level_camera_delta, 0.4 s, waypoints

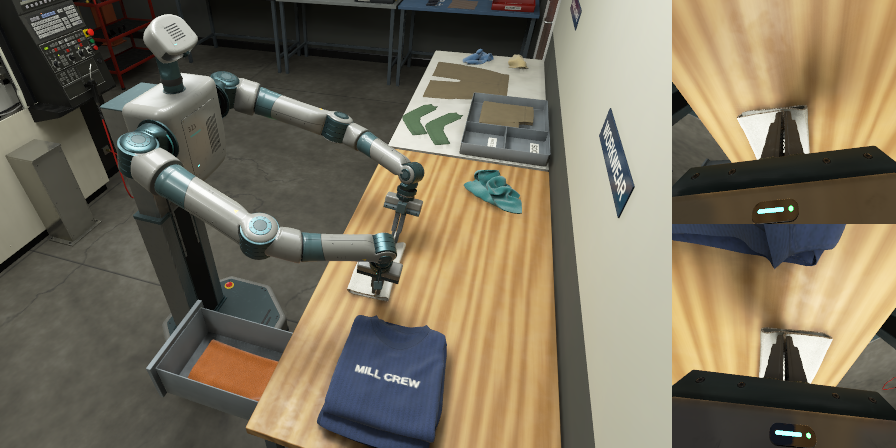R 111 1082 984, -1 96 28, -95 -10 30, 4. L 195 1083 1234, -18 96 -21, 93 10 -34, 3. Base. Camera 1941, -1 63 77, 100 2 0

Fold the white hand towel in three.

R503501499499500500515 L503500499501500499515 B500500500
